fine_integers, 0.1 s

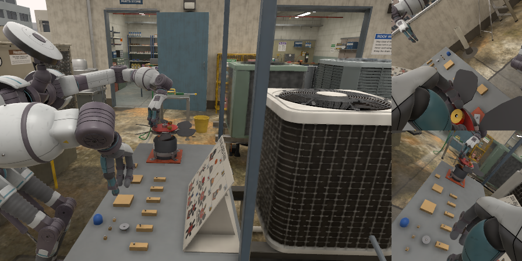R 601 -609 244, 0 0 -100, 30 95 0, 28, tips 21 34 153, 34 82 155, 9 82 154. L 669 144 214, 0 2 -100, 29 96 2, 29, tips 21 -32 153, 34 -83 154, 9 -82 154. Base. Camera 753 -1294 637, 10 94 -31, 99 -10 2
60079,-60889,24431,-4743,-31041,15,2761,2113,3381,15310,3380,8165,15491,896,8199,15446,66859,14433,21437,-4575,-31026,-348,2937,2143,-3240,15267,3388,-8253,15436,877,-8181,15422,0,0,0

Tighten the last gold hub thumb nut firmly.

60069,-60976,24418,-4748,-31044,21,2774,2088,3415,15304,3451,8127,15419,898,8198,15450,66719,14384,21483,1968,-31362,-75,2864,2144,-3352,15255,3390,-8257,15482,873,-8219,15421,3,-16,1
